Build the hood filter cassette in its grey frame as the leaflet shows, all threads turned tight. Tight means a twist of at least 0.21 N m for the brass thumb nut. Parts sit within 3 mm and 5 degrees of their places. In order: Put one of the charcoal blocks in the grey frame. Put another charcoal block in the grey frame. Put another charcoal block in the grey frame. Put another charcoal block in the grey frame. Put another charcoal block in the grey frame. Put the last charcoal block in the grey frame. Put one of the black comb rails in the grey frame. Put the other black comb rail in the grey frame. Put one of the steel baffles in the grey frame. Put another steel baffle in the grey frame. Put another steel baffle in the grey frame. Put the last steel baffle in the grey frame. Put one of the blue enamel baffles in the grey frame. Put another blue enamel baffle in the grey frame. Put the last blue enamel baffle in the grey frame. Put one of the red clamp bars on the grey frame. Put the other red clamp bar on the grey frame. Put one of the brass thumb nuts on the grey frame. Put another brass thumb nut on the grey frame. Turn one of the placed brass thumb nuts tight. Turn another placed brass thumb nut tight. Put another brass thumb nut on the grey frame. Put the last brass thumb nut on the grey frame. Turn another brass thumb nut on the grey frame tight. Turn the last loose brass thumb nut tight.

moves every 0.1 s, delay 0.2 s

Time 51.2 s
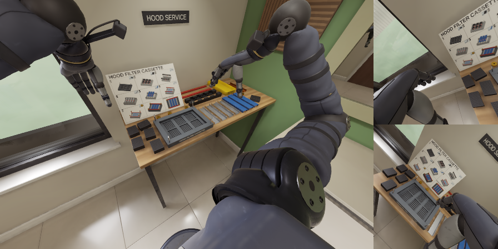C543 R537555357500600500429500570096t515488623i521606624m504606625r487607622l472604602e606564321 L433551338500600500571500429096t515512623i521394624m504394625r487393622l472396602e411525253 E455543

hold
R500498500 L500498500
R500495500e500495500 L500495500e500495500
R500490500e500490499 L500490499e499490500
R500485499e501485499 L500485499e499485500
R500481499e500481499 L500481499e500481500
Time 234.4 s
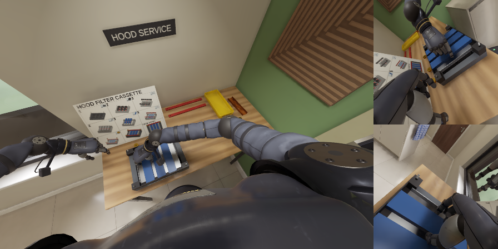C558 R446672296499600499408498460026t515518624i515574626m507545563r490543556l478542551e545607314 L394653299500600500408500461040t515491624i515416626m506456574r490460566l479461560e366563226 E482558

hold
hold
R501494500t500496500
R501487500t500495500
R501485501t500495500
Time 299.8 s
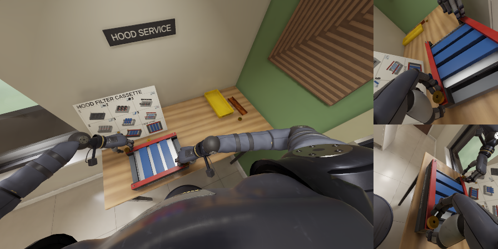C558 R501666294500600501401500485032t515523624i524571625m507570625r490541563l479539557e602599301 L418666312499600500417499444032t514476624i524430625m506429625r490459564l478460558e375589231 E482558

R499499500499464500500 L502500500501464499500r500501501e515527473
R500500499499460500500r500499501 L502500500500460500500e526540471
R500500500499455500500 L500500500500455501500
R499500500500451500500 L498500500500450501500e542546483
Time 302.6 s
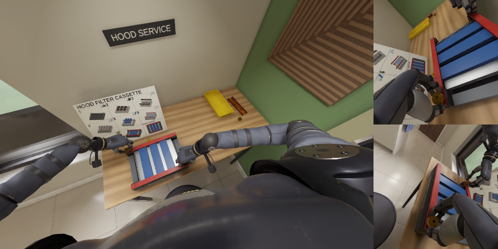C558 R501666294500600499402500481020t516530624i524566626m506564625r491540557l479540552e602599301 L418666312499600500420499440020t516471624i524436626m506436625r490459558l478459552e375589231 E482558

R499500500501553500500 L499499501499554500500e518503547
R499500501501555499500m500497499r500502500 L499499501499555500500r500498499
R499500501501556499500 L499499501499556500500
R499500501501556499500 L499499501499556500500e524495543
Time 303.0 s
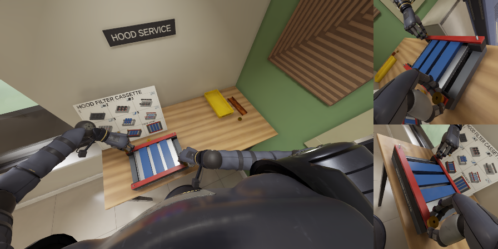C558 R501666294499600499418500557020t515529624i524565626m506564625r490541556l478541551e602613277 L418666312499600501401499517020t516472624i523437625m506436625r490459557l478458551e381591247 E482558

R499500501501556499500 L500499501499556500500
R499500501501554499500e439519458 L500499501499553501500t499493498i500504499m500505498
R498499501500544499500 L500499502499543501500t500494498m500504498
R498499501500531499500e461507485 L500499502499531500500i500503499
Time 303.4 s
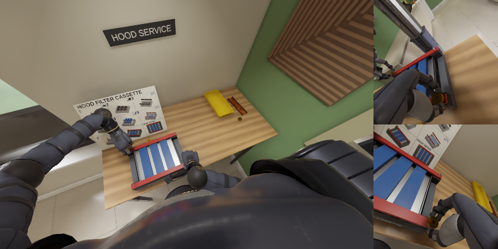C558 R502666294499600500489500599020t515528624i524564625m506563625r490543556l478542551e583627248 L418666312501600501447500585020t515472624i523437625m506436625r490457556l478458551e391590265 E482558

R499500501500517499500 L501499501500517500500
Lt500494499m500504499
hold
L500499501
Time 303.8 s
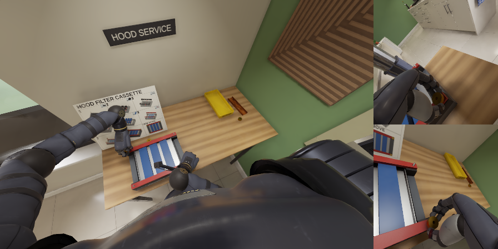C558 R502666293500600501537500593020t515528624i524564625m506563625r490543556l478542551e567630240 L418666312501600500493500600021t515472624i524437625m506436625r490457556l478458551e395588271 E482558

Rt501509498i499497499m500499500 Lt500495499i499502499m500503499
R499499501500499500500t500503500i500499500 Lt500499500i500501500m500501500
R499499501500497500500t500499500i500501500m500501500 L501499500500498500500t500501500i500499500m500499500
R499499501500487500500t500498500i500502500m500502500 L501499500500488500500t500502500i500498500m500498500
R499500501500475500500t500497500i500504500m500504500 L501500500500476500500t500504500i500497500m500497500
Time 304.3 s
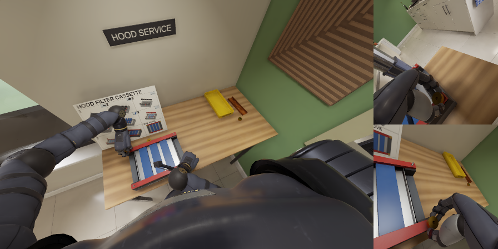C558 R502666294500600501538499593021t515528624i524564625m506563625r490543556l478542551e567630240 L418666312500600500493500600021t515472624i524437625m506436626r490457556l478458551e395588271 E482558

R499500500500461500500t500497500i500505500m500505500e545492530 L501500500500462500500t500504500i500496500m500496500e490503486
R499500500500450500500 L500500499500451500500t500502500m500497499
R500500500499446500500r500498504l501498502 L499500500500446500500i500498500m500497499r500501501l500500501
R500500499499445500500i500501500m500502500r500499504l500498505e551472560 L500501499500445500500i500498500r500502504e477504462
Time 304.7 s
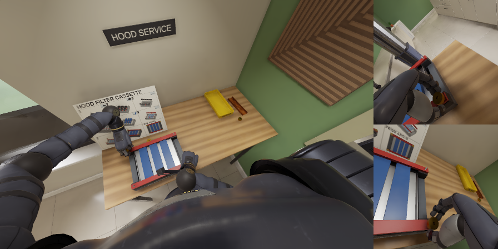C558 R501666294500600501503499600028t514524625i524568625m506567625r490543556l478542551e579628247 L419666312500600500459500591028t515476624i524433625m506432626r490457556l478458551e392590267 E482558

R500500499499444500500r500499503l500499504 L500500499500445500500m500499500r500501503l501502505
R500500500499444500500r500498504l500499503 L499500499501445500500r500501506l500501503
R500500500499446501500t501500500r500498504l500500502 L500500499501446500500r500501505l501503504
R500500500499448501500 L500500499501448500500r500500504l501502503e482492457
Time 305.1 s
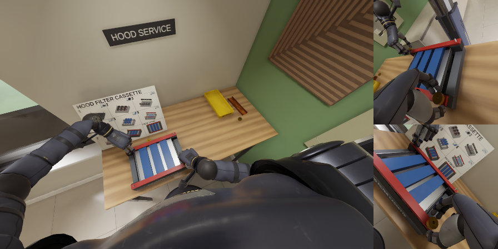C558 R501666294500600501428500569032t514523625i524570625m506570625r490542560l478540555e600617272 L418665312499600499405499532032t515476624i524430625m506429625r490459559l478459553e383591252 E482558

R500499501499453500500r500500502l501500502 L500500499501453500500r500500502l501501503
R500499502499459500500r500500502 L501500499501458500500r500500502
R500500501499461500500l500500502 L501500499501461500500
R500500501499462500500l500500502 L502500499501463499500l500500501e499504476
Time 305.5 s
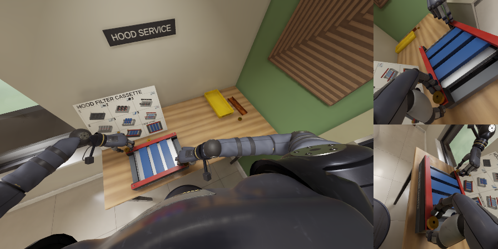C558 R501666294500600501400500507032t515523625i524570625m506570625r490540564l478539557e603602298 L418666312498600499407498464032t515476624i524430625m506429625r490459564l479462557e376589234 E482558

R500500501499463500500 L503500499501464499500e508518474
R499500500499462500500 L502500499500463500500r500500501e518531472
R499500500499458500500 L501499500500459500500e529543471
R499500500500454500500 L499500500500454501500
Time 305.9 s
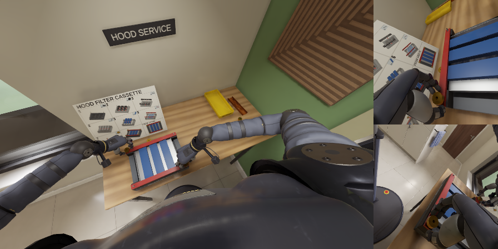C558 R501666294500600500416500445032t515523625i524570625m506570625r490540566l479539559e595593313 L419666311500600500448499415032t515476624i524430625m506429625r490459565l479462559e376591223 E482558

R499500500500450500500 L498501500500450501500
R500500500500447499500 L499500501500446501500
R499500500500445499500 L500500501500444501500
R499500500500445499500t500502500i500498500m500499501e445495513 L501500500500445501500t500498500i500501500m500501500
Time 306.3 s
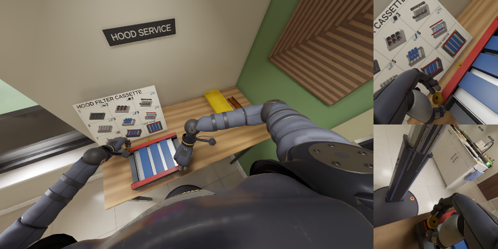C558 R501665294500600500470500405032t515523625i524570625m506570625r490540566l479539560e579592322 L419665312500600500512500401032t515476624i524430625m506429625r490459566l479462559e390609213 E482558

R500500500500453499500t500506500i500495500m500496501 L501501499499453501500t500495500i500505500m500505500
R500500501501465499500i500495500 L502501500499464501500
R500500500501479500500t500505500i500495500m500494500 L502500500499478501500t500496500i500505500m500505500
Rt500505500i500499500m500494500 Lt500501500i500505500m500505500
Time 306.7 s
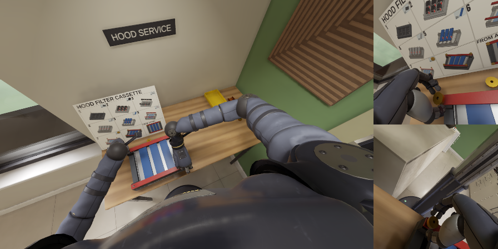C558 R501666294500600500546499411029t515525625i524568625m506569626r490540566l479539560e558591327 L418665312500600501579500439028t515475624i524431625m506431625r490459566l479462559e414625218 E482558

R500500500500508500500t500501499i500498499m500499499 L501500500499507500500i499500500m500505500
R500500501500521499500t500505498i499496499m500498498r500501500l500500499 L501501500499520500500t500496499i499501499m500501499
R500500501500534500500t501508498i499494499m500496498r500500497l501500497 L501501500499534500500t501491498i499503499m500502498r500500498l500499499
R500500500500547500500i499495499e543502494 L501500500500547500500t500492498r500500497l501500497e448473478
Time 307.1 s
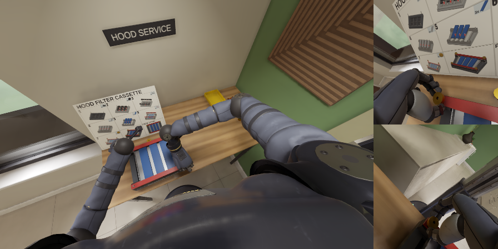C558 R501665294500600500561500421022t515529625i524566626m506565626r490540566l479539560e554591327 L418665312500600500589500454023t515473625i524436626m506435626r490459566l479462559e419628221 E482558

R501500500500554500500t502508498r500500497 L500500499500554499500m500503499l501499497
R500500500500555501500t502509497i499494498m500495498r500500497l501500498 L500500499500556499500t499492498i500504499m500504499r500500497
R500500500500552501500t502511497r500500497l500500498 L500500500500552499500t499492498r500500497l501499498
R501500501500547501500r500500497l500500498 L500499500500547499500t500491498i499505498m500505498l500500498
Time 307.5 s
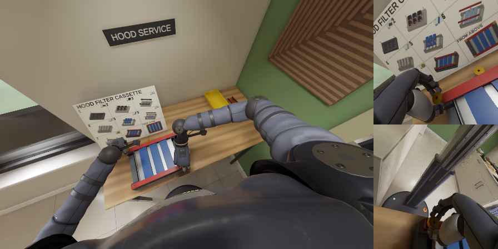C558 R501666294501600500507500400021t514530624i524565626m506565625r490540563l479539557e571592325 L418666312499600499550500413021t516471624i524436625m506435625r490459564l479461557e399617214 E482558

R501499501500543501500r500500497l500500498e536497483 L500499500500544499500t500490498r500500497l500500498e465458519
R500499500500540500500l500501498 L499500500500541499500l500500498e470459526
R500500500500538500500r500501498l500501498e528510473 L499499500500538499500r500499497l500499498e477463529
R500499500500537501500 L498499500500536499500e487474528
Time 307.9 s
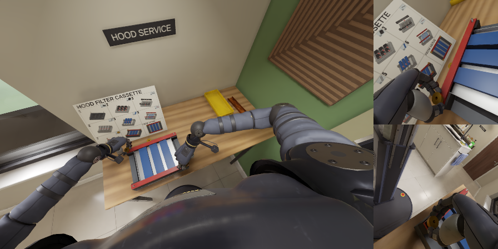C558 R501666294500600500430500428020t515530624i524565625m506565625r491540559l479539554e590592317 L419666312498600499468499405020t515471624i524437625m506435625r490459560l479460554e381599218 E482558

R500499500501537500500 L498499500500536499500
R500500499501538500500t502510497r499501499l500501499 L499499501500538499500r499499498l500499499
R499500499500540500500 L499499501499541499500
R499500499500546500500 L500499501499547499500
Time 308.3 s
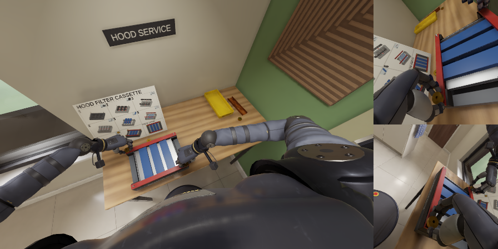C558 R501666294500600500403500477020t515530624i524565625m506564625r491540558l479540552e600597305 L418666311499600500423499437020t516470624i524436625m506435625r490459558l479459552e374588229 E482558

R499500500501551500500r500501499l500501499 L500500501500551499500
R499500500501554500500 L501499501500554500500e518502546
R499499500501555500500 L501499501499556500500
R499499500501556500500t502512497m500497499r500502499 L501499501499556500500
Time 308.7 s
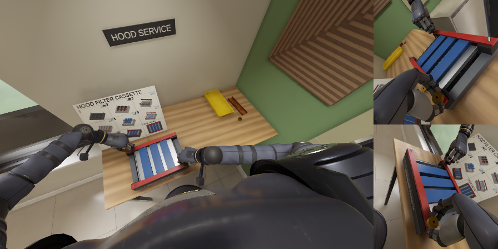C558 R501666294500600499410500543020t515529624i524564625m506564625r490541557l478541551e604610283 L418666312500600501400500500020t516470624i524435625m506435625r490458556l478459551e379591243 E482558

R499500501500556499500 L501499501499556500500
R499500500500556499500e440524445 L501499500499556500500e523494536
R499500500501552499500e440517460 L501499500499552501500t498491497r500499499
R498500501501541499500e451511478 L501499500499542501500
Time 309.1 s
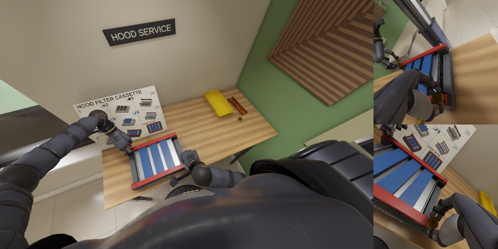C558 R501666294499600500472500596020t515528624i524564625m506563625r490543556l478542551e588625254 L418666312501600501433499574020t516471624i524436625m506435625r490458556l478459551e389591262 E482558

R499499501500529499500 L502499500499529501500
R499499501500515499500 L502499500499514501500
hold
hold
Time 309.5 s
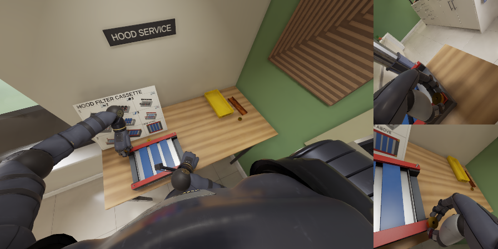C558 R502666293499600501530499595020t514528624i524564625m506563625r490543555l478542551e569630241 L418666312501600500486500599020t515471624i523437624m506436625r490457556l478459551e394588270 E482558

Rt502508498i499497499m500499499 L501499500t500493498i500502499m500503499
R499500500500497500500t501502500i500499500m500499500 L501499500500498500500t500498500i500501500m500501500
R499500500500487500500t500499500i500501500m500501500 L501499500500488500500t500501500i500499500m500499500
R499500500499475500500t500498500i500503500m500503500 L500499500500476500500t500502500i500497500m500497500
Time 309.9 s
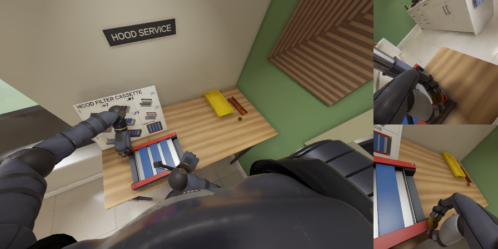C558 R502666293500600501538499592020t514528624i524564625m506563625r490543555l478542551e567630240 L418666312500600500493500600020t515472624i523437624m506436625r490457556l478459551e395588271 E482558

R499500500499461500500t500497500i500504500m500504500e545492531 L500500500500462500500t500503500i500496500m500496500
R500500500500450500500t500496500i500504500m500504500 L500500500500451500500t500503500
R500500500500445500500m500503500r500499501l500500501e557477553 L500500500501446500500r500500501e478503469
R500500499499444500500m500502500r500498504l500498503 L500500499501445500500t500502500i500499500m500499500r500501502l500501504
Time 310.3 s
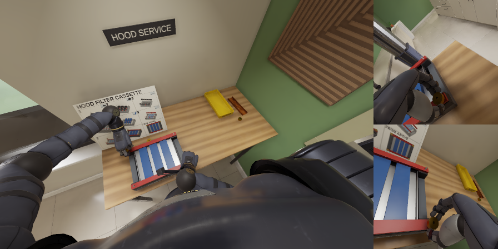C558 R501666294500600501503499600026t515526624i524567625m506566625r490543555l478542551e579628248 L418666312500600500459500591026t515474624i524434625m506432625r490457556l478459551e393590267 E482558

R500500499499445500500i500501500m500502500r500499503l500499503 L499500499500445500500i500498500r500502506l500501503
R500500499499445500500r500498506l501498505e531461566 L499500499500445500500i500498501m500499500r500501504l501502506
R500500500499445500500r500499504l501499503 L499500499501446500500r500503504l501501504
R501500501499447500500l500500502 L500500500501448500500r500502503l501501504e482493456
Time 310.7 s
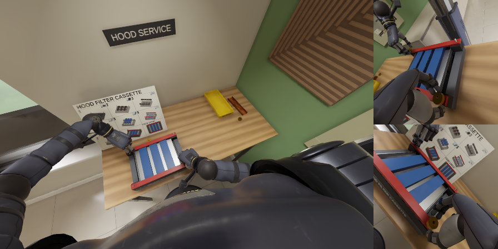C558 R501666293500600501428500570032t515523624i524569625m506569625r490542558l478541553e600617272 L418666312499600499405499532030t515476624i524432625m506430625r490458559l478460554e383591251 E482558

R501500501499453501500t500501500r500500502l500500502 L500500500501453500500r500501503
R501500502499459501500r500500502 L500500499501459500500
R500500502499462500500r500500502 L501500499501462500500r500500502l500500501
R499500501499463500500r500500502l501500502 L502500499501463500500r500499502e499503477
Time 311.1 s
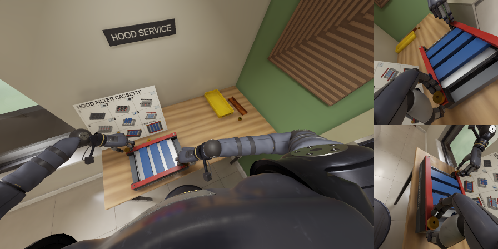C558 R501666293500600500400500499032t515523624i524570625m506570625r490541563l478540557e603601298 L418666312499600499410499456032t515477624i524430626m506430625r490461564l479461559e376589233 E482558

R499500500499463500500 L503500499501464500500e507517474
R500500500500462499500r500500502 L502500500501463500500e517531471
R500500500500458499500l500499501 L501500500500459500500e529543471
R499500500499454500500 L500500500500454501500
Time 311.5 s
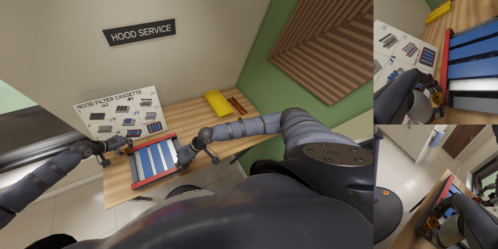C558 R501666294500600500413500451031t515524624i524570625m506570625r490541565l479540559e595592314 L418666311499600499442499419032t515477624i524430626m506430625r490460566l478461560e376591223 E482558

R499500500499450500500 L499500500500449501500
R499500500500447499500 L499500501500446501500
R499500501500445499500 L499500500500444501500
R500500501500445499500t500502500i500499500m500499501 L500500500500444501500t500499500i500503500m500501500
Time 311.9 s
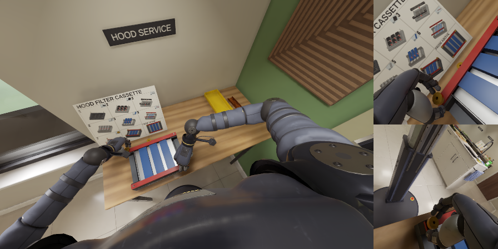C558 R501665294500600500470500405031t515524624i524570625m506570625r490541566l479539560e579591323 L419665312500600500513500401032t515477624i524430626m506430625r490460566l478461560e390609213 E482558

R500500500500453500500t500505500i500496500m500496501 L501501500499453501500t500495500i500506500m500505500
R500500500501464500500t500505500e466494505 L502501500499465501500i500506500
R500500500501479499500t500505500i500496500m500494500 L502500500499479501500t500496500i500506500m500505500
Rt500505500i500496500m500494500 L501500500499492500500t500501500i500506500m500505500
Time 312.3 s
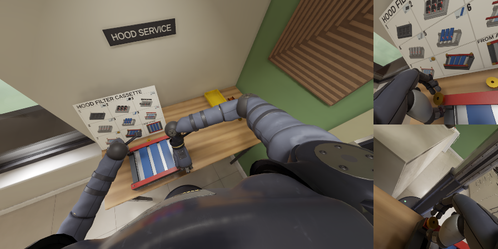C558 R501665294500600499546499411028t515525624i524569625m506569626r490541566l479539560e558591327 L418665312500600500579500439028t515475624i524433626m506431625r490460566l478461560e415626218 E482558

R500500500500508500500t500499500i500495500m500499499 L501500500499506500500i500501499m500505500
R500500500500520500500t500502499i499499500m500498499 L501500499499520500500t501496499i499503499m500501499
R500501500500534500500t501507498i499498499m500496498r500500498l500501498 L501501499500535500500t501490498i499504499m500501499r500500498l500500498e462483481
R500500500501547500500t501510498i499498499m500495499r500500497l501500497 L501501499500547500500t501489498i499506498m500502498r500500497l501500497
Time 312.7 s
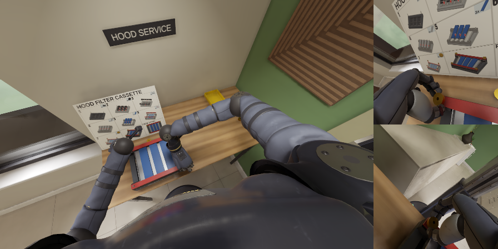C558 R501665294501600500558500418022t515528625i524565626m506565626r490541566l479539560e554590328 L418665312500600500588500452023t515475624i524437626m506437626r490460566l478461560e420628222 E482558

R501500500500554500500t502510498i499496499l501501497 L500500499500553499500t500491498m500504498r500500497
R501500500500555501500t502510498i499495499m500495498r500500497l501501497e554501485 L500500499500555499500t499491498i499507498r500500497l501499497
R501500500500552501500t503511497m500494498r500500497 L500500499500553499500t499490497m500505498r500500497
R501500500500548501500l500500498 L500500499500548499500r500500497l501500498
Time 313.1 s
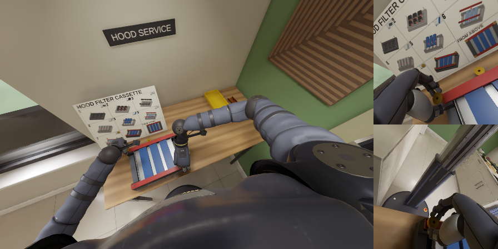C558 R501666294501600500497500400021t514529624i524565625m506564626r490541564l479539557e571592325 L418666312499600499540500409020t516472624i524437625m506436625r490460564l479461557e400617213 E482558

R501500500500544501500t502511497r500500497l500500498 L500500499500544499500t500490498r500500497l500500498e465459519
R501500499500541501500i499494498l500500498 L499500499500540499500i499507498l500500498e470459526
R500499499500538500500r500500497l500501498e529510473 L499500499500538499500r500499497l500500498e477463529
R500499500500537500500 L498500499499537500500e487474529
